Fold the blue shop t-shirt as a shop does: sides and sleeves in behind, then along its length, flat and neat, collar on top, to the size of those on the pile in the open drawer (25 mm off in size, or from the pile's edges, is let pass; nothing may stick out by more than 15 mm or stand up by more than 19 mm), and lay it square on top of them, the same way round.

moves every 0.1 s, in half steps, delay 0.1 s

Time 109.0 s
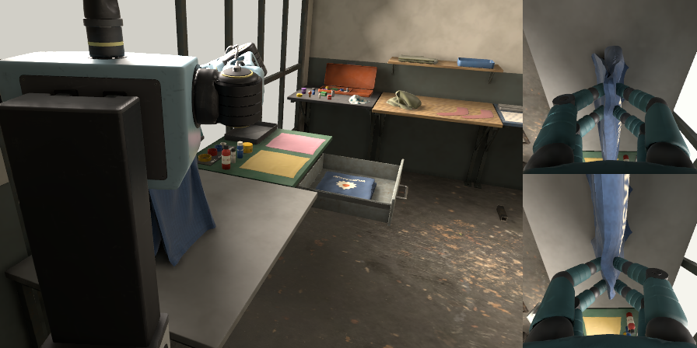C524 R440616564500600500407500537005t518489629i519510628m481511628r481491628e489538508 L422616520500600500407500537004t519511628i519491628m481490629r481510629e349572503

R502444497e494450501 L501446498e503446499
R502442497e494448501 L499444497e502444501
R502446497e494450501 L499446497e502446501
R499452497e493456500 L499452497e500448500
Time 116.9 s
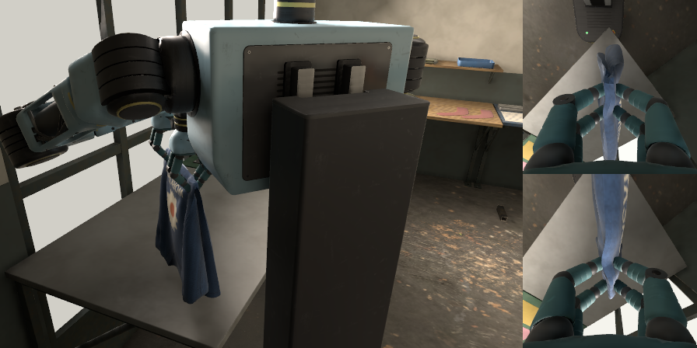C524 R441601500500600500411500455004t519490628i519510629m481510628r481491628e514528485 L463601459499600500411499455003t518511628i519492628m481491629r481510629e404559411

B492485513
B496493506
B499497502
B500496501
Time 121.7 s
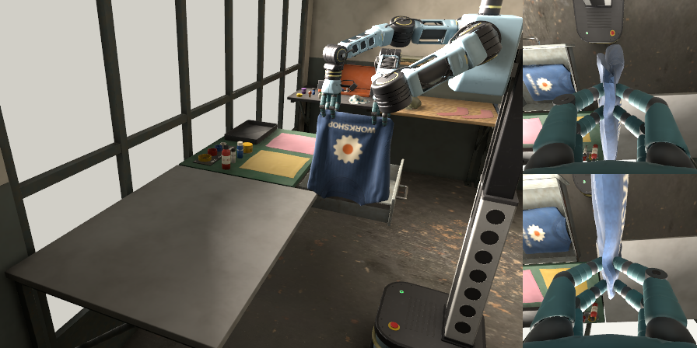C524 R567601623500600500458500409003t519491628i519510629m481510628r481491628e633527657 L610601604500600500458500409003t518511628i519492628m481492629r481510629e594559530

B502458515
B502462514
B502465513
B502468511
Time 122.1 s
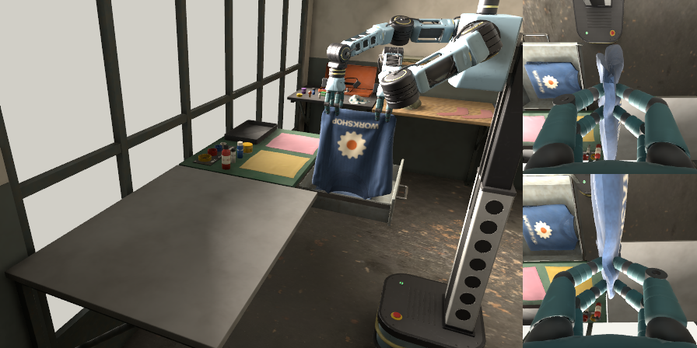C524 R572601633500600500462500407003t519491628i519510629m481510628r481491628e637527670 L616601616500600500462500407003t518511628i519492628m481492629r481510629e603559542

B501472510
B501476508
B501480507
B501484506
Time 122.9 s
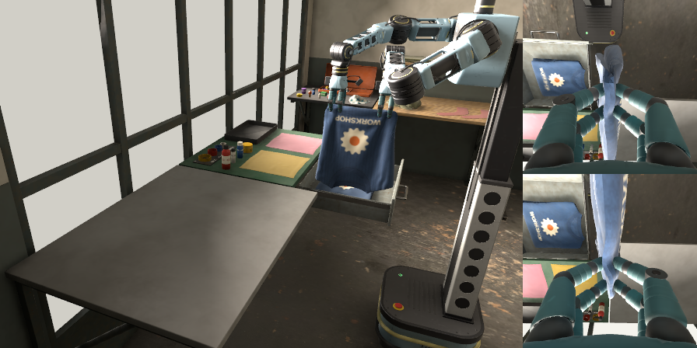C524 R576601642500600500466500406003t519491628i519510629m481510628r481491628e639527682 L620601626500600500466500406003t518511628i519492628m481492629r481510629e610559552

hold
hold
hold
hold
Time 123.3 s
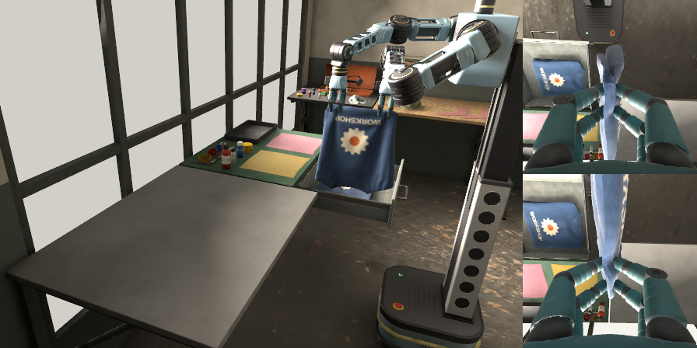C524 R576601642500600500466500406003t519491628i519510629m481510628r481491628e639527682 L620601626500600500466500406003t518511628i519492628m481492629r481510629e610559552

hold
hold
hold
hold
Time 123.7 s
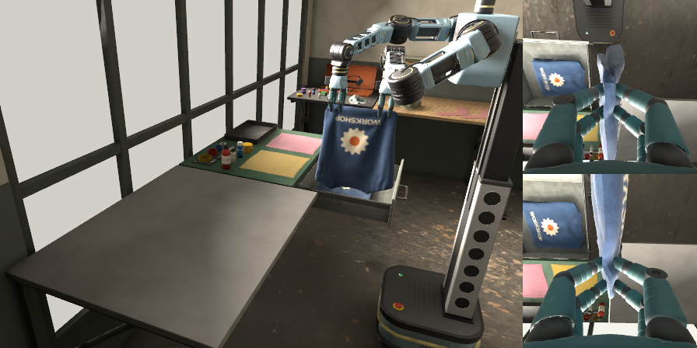C524 R576601642500600500466500406003t519491628i519510629m481510628r481491628e639527682 L620601626500600500466500406003t518511628i519492628m481492629r481510629e610559552

hold
hold
hold
hold
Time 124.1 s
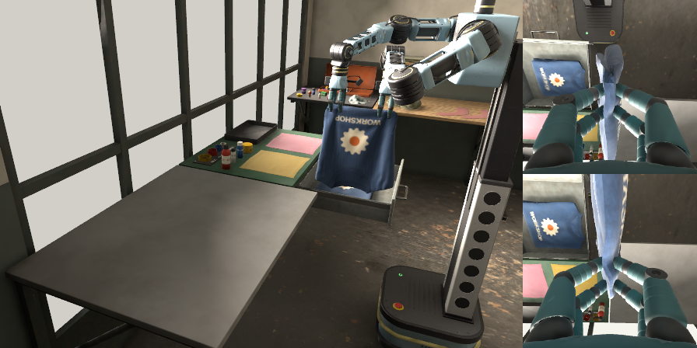C524 R576601642500600500466500406003t519491628i519510629m481510628r481491628e639527682 L620601626500600500466500406003t518511628i519492628m481492629r481510629e610559552

hold
hold
hold
hold
hold
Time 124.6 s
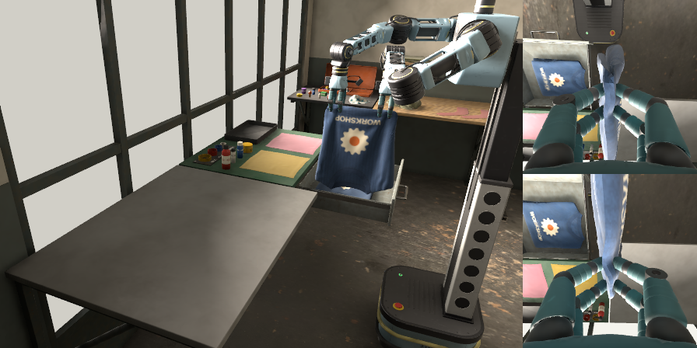C524 R576601642500600500466500406003t519491628i519510629m481510628r481491628e639527682 L620601626500600500466500406003t518511628i519492628m481492629r481510629e610559552

hold
hold
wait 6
B495499495
B487498486
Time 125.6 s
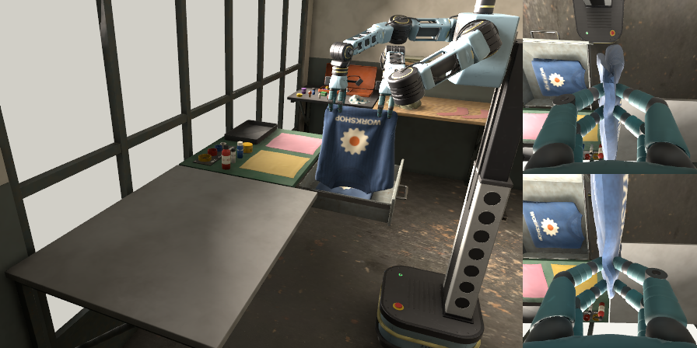C524 R576601642500600500466500406003t519491628i519510629m481510628r481491628e640527682 L620601626500600500466500406003t518511628i519492628m481492629r481510629e610559552

B482498480
B487498485
hold
hold
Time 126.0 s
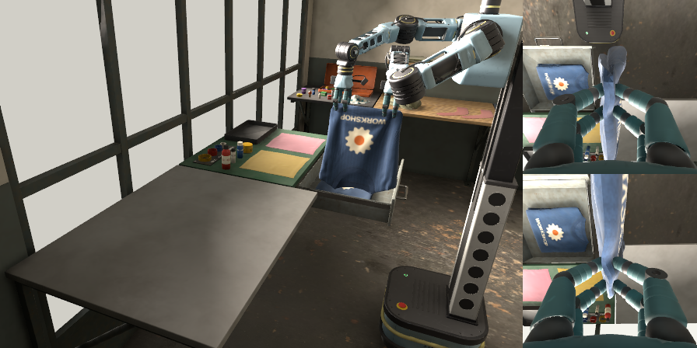C524 R584600647500600500462500408003t519491628i519510629m481510628r481491628e648527684 L628600629499600500461500408003t518511628i519492628m481492629r481510629e613559555

hold
hold
hold
hold
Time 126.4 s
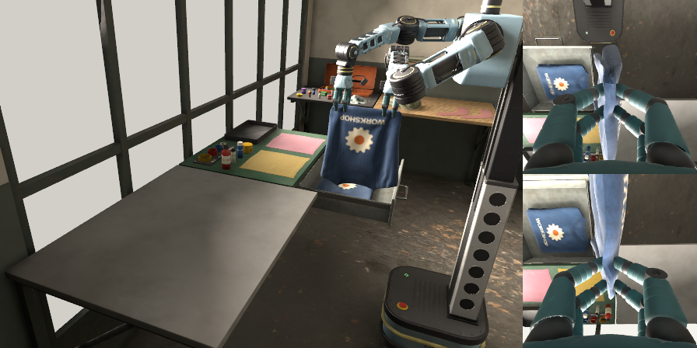C524 R581602647501600500462500408003t519491628i519510629m481510628r481491628e647527683 L624601629500600500462500408003t518511628i519492628m481492629r481510629e612559555

hold
hold
hold
hold
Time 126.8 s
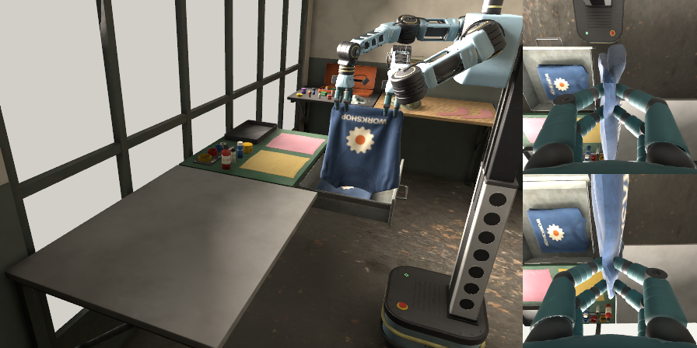C524 R583601647500600500462500408003t519491628i519510629m481510628r481491628e647527683 L626601629500600500462500408003t518511628i519492628m481492629r481510629e613559555

hold
hold
hold
hold
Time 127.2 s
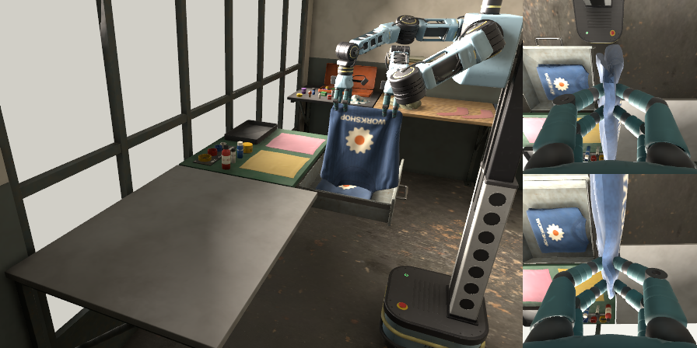C524 R582601646500600500462500408003t519491628i519510629m481510628r481491628e647527683 L626601629500600500462500408003t518511628i519492628m481492629r481510629e613559555

R504500501 L503502502
R503508502e501512496 L502508501e500508500
R503516502e499520497 L502516501e500516500
R503524502e499530497 L502524501e500526500
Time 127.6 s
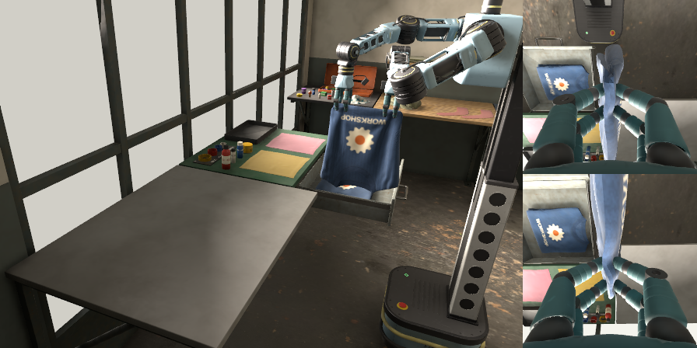C524 R582602646500600500462500408003t519491628i519510629m481510628r481491628e647528683 L626602629500600500462500408003t518511628i519492628m481492629r481510629e613560555

R504532501e499538497 L504532501e499536502
R504542501e499548497 L504542501e499544502
R504552501e501556496 L504552501e500552500
R504560501e501562496 L502560501e501556498
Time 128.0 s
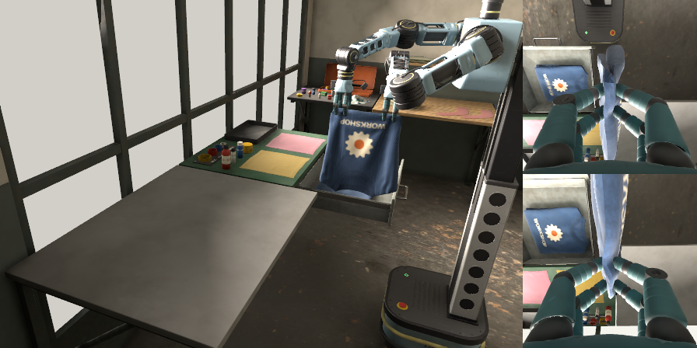C524 R582607646500600500462500408003t519491628i519510629m481510628r481491628e647535683 L626607629500600500462500408003t518511628i519492628m481492629r481510629e613566555

R503566502e499564494 L502566501e503558499
R503562502e501562496 L502562501e501558498
R503558502e501562496 L502560501e500558500
R504554501e499560497 L503556502e500558500
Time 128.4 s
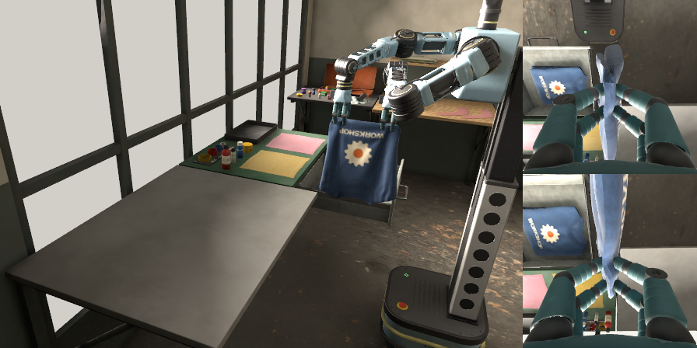C524 R582618646500600500462500408003t519491628i519510629m481510628r481491628e647544683 L626618629500600500462500408003t518511628i519492628m481492629r481510629e613576555

R504550501e499558497 L504552501e499556502
R504554501e499560497 L504556501e500556500
R503554502e499560497 L503554499e500556500
R503556502e499560497 L502556501e500556500
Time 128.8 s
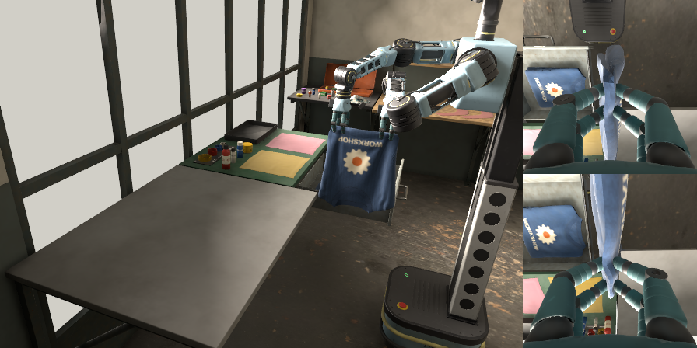C524 R582626646500600500462500408003t519491628i519510629m481510628r481491628e647553683 L626627629500600500462500408003t518511628i519492628m481492629r481510629e613584555

R503554502e499558497 L502554501e499556502
R504556501e499560497 L503556502e499558502
R504554501e501560498 L503556502e499558502
R504554501e501560498 L503554502e499558502
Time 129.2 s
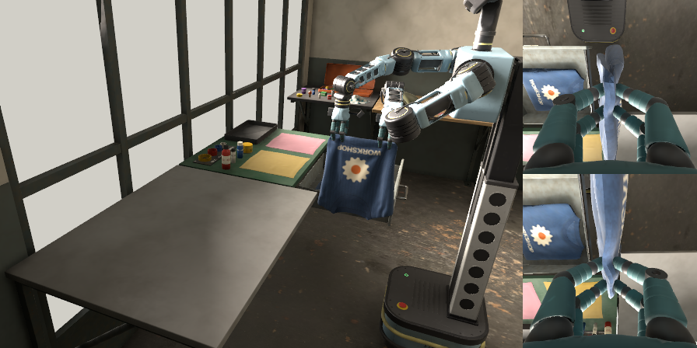C524 R582635646500600500462500408003t519491628i519510629m481510628r481491628e647562683 L626636629500600500462500408003t518511628i519492628m481492629r481510629e613593555

R503556502e499562497 L503556499e500558500
R503556502e499560497 L503556499e500558500
R503558502e499562497 L503558499e500558500
R504556501e499560497 L502556501e500558500
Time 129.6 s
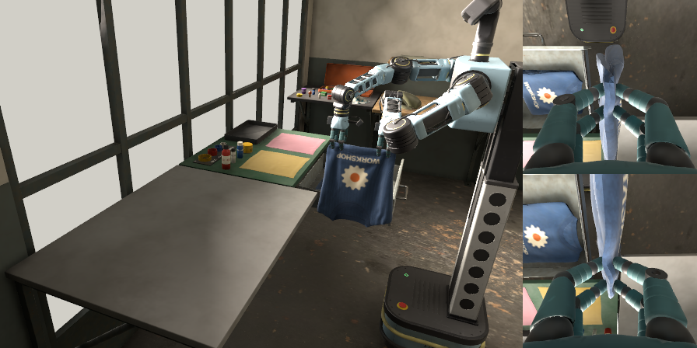C524 R582645646500600500462500408003t519491628i519510629m481510628r481491628e647571683 L626645629500600500462500408003t518511628i519492628m481492629r481510629e613603555

R504554501e499560497 L502554501e499556502
R504556501e499560497 L502556501e500558500
R503554502e499560497 L503556502e499558502
R503556502e499562497 L504558501e500558500
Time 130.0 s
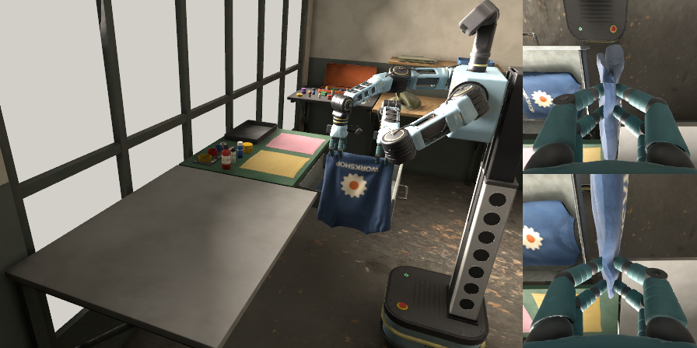C524 R582654646500600500462500408003t519491628i519510629m481510628r481491628e647581683 L626654629500600500462500408003t518511628i519492628m481492629r481510629e613612555

R503554502e499560497 L504556501e500556500
R504552501e501558498 L503552499e500554500
R504552501e499558497 L502552501e500554500
R504550501e499556497 L502550501e499554502
